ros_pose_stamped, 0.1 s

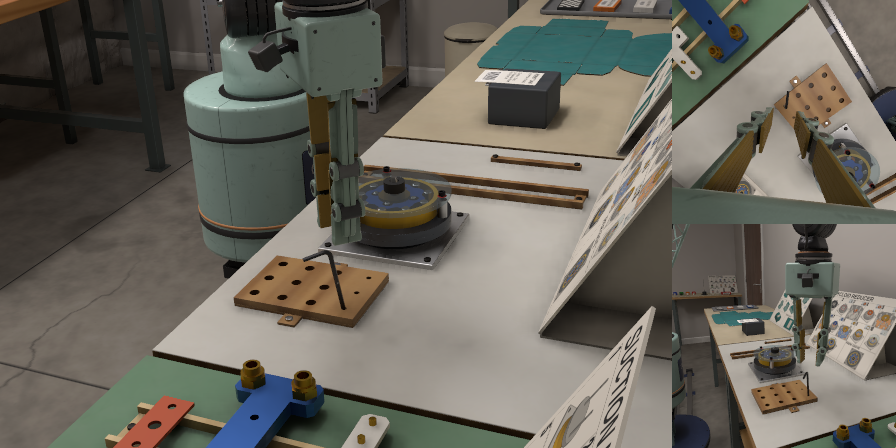R 516 -713 961, 0 0 -100, -69 72 0, 40. Base. Camera 934 -1580 1413, -39 81 -43, 91 41 -6
pose: {position: {x: 0.5159, y: -0.7126, z: 0.9609}, orientation: {x: 0.373, y: -0.928, z: 0.002, w: 0.002}}
gripper: {position: 0.0400}
base: {forward: 0.0000, left: 0.0000, turn_left: 0.000}

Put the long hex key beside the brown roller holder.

pose: {position: {x: 0.5159, y: -0.7126, z: 0.9876}, orientation: {x: 0.373, y: -0.928, z: 0.000, w: 0.002}}
base: {forward: -0.0001, left: 0.0000, turn_left: 0.000}
